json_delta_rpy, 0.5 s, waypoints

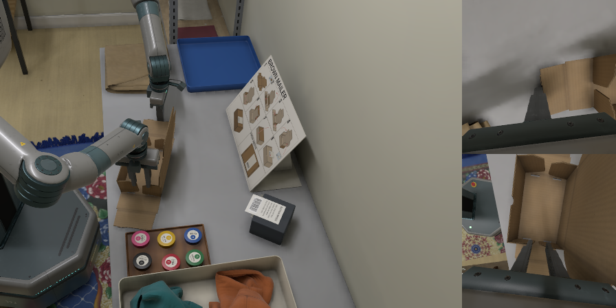R 564 -132 850, 1 11 -99, 100 0 2, 35. L 558 220 794, 0 0 -100, 0 -100 0, 0. Base. Camera 837 -1083 2092, 0 67 -74, 99 9 9

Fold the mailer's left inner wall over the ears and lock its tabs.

{"right": {"position": {"x": -3.0, "y": -1.5, "z": -15.6}, "rotation": {"roll": -0.3, "pitch": 0.9, "yaw": 0.2}, "grip": 0.30}, "left": {"position": {"x": 0.3, "y": -27.7, "z": 35.1}, "rotation": {"roll": 0.0, "pitch": 0.0, "yaw": 0.5}}}
